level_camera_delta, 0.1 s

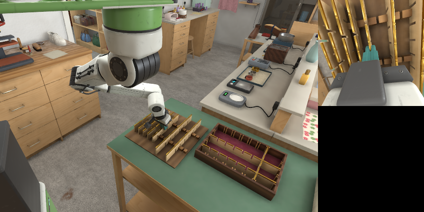R 63 743 831, 24 92 31, 79 0 -61, 4. Base. Camera 1616, 3 59 81, 100 -4 0

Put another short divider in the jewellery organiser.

R500493500500500500496 B500500500
